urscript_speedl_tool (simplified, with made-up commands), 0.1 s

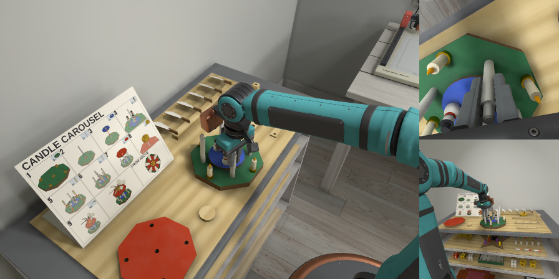R 76 728 656, 0 100 1, -75 0 -66, 15. Base. Camera 834, 0 70 72, 100 0 0

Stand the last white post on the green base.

speedl(in_tool([0.004, -0.001, -0.001, 0.00, 0.00, 0.00]), a=5)
rq_move(168)
set_base([0.000, 0.000, 0.00])
